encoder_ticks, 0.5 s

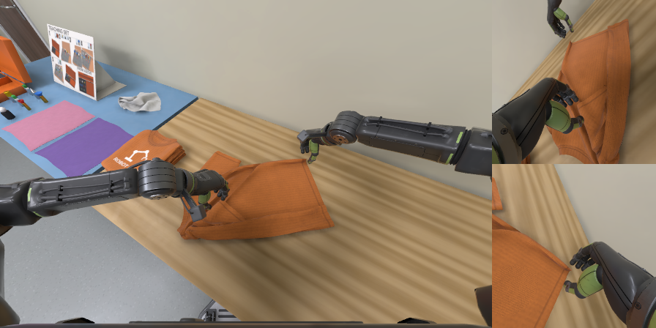R joints 88 47 -106 94 60 -48 51, 567 -219 79, -5 -2 -100, 98 18 -5, 36, tips 15 21 124, 21 72 126, 4 72 125, -13 73 122, -28 75 109. L joints 65 51 -85 129 47 -58 38, 383 90 80, -1 0 -100, -71 71 1, 32, tips 15 -23 124, 21 -70 126, 4 -70 125, -12 -71 122, -28 -72 109. Torso joints 425. Base. Head 0 50. Camera 100 0 590, 64 0 -77, 0 -100 0
3050,2585,838,3114,2727,1507,2628,36,15,21,124,21,72,126,4,72,125,-13,73,122,-28,75,109,2783,2633,1082,3511,2579,1392,2484,32,15,-23,124,21,-70,126,4,-70,125,-12,-71,122,-28,-72,109,425,0,0,2048,2048,2617

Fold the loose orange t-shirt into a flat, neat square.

3027,2512,846,2998,2771,1524,2576,36,15,21,124,21,72,126,4,73,125,-13,73,122,-28,75,109,2759,2574,1081,3476,2527,1366,2536,32,15,-23,124,22,-70,125,4,-70,125,-12,-71,122,-27,-72,110,425,0,0,2048,2049,2617
